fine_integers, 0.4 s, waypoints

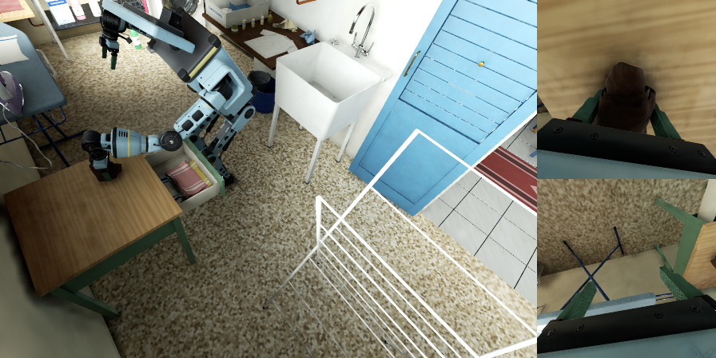R 406 -316 962, 41 0 -91, 0 100 0, 110. L 672 172 727, 4 -2 -100, 38 92 0, 75. Base. Camera 640 1185 1806, -43 -40 -81, -77 63 10
40637,-31569,96178,1,27151,45,11000,67178,17158,72729,6020,30415,-146,7486,0,0,0

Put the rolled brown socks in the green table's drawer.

40637,-31571,96177,1,27151,45,11000,67172,17135,72729,6022,30406,-161,7186,1,-2,0
